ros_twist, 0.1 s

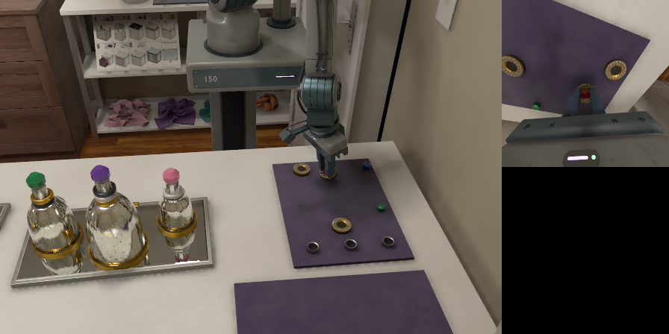R 454 198 55, -7 18 -98, -92 -40 0, 18. Base. Camera 1304 -46 769, -77 6 -63, 7 100 0

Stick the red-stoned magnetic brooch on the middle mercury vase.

twist: {linear: {x: -0.005, y: -0.190, z: 0.001}, angular: {x: 0.38, y: 0.17, z: -0.53}}
gripper: {position: 0.000}
cmd_vel: {linear: {x: 0.000, y: 0.000}, angular: {z: 0.00}}
